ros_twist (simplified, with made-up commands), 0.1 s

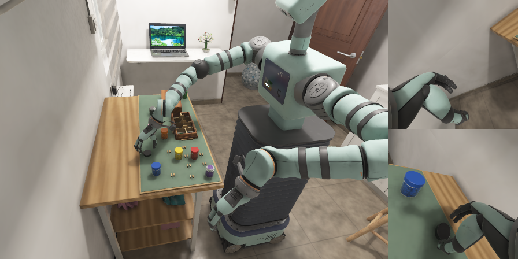R 636 5 44, -1 0 -100, 94 35 -1, 51, tips 13 8 104, 20 71 106, 6 70 105. L 442 438 146, 0 -1 -100, -90 -43 0, 50, tips 12 -8 104, 20 -70 105, 5 -70 105. Base. Camera 617 729 695, -20 -77 -60, -98 21 6

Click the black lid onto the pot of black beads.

right_twist: {linear: {x: 0.000, y: 0.000, z: 0.000}, angular: {x: 0.00, y: 0.00, z: 0.00}}
right_gripper: {position: 0.051}
right_thumb: {thumb_x: 0.000, thumb_y: 0.000, thumb_z: 0.000}
right_index: {index_x: 0.000, index_y: 0.000, index_z: 0.000}
right_middle: {middle_x: 0.000, middle_y: 0.000, middle_z: 0.000}
left_twist: {linear: {x: -0.003, y: -0.001, z: 0.003}, angular: {x: 0.00, y: 0.00, z: 0.00}}
left_gripper: {position: 0.051}
left_thumb: {thumb_x: 0.000, thumb_y: 0.000, thumb_z: 0.000}
left_index: {index_x: 0.000, index_y: 0.000, index_z: 0.000}
left_middle: {middle_x: 0.000, middle_y: 0.000, middle_z: 0.000}
cmd_vel: {linear: {x: 0.000, y: 0.000}, angular: {z: 0.00}}
